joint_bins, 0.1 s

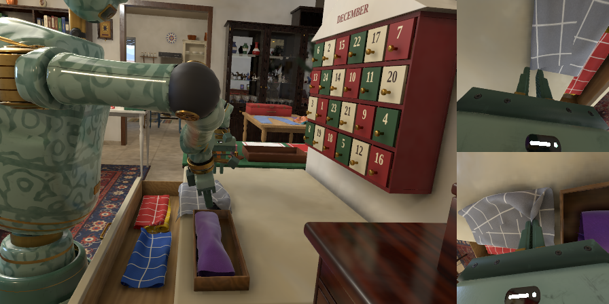R joints 106 23 -118 114 77 -54 114, 479 -12 779, 20 33 -92, 8 -94 -32, 3. L joints 78 48 -71 105 110 -113 0, 525 236 804, 0 -1 -100, -100 1 0, 14. Torso joints 224. Base. Camera 414 -885 1118, 12 97 -21, 99 -11 6

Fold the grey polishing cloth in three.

131 127 127 130 131 123 132 0 128 128 128 128 128 128 128 32 128 128 128 128
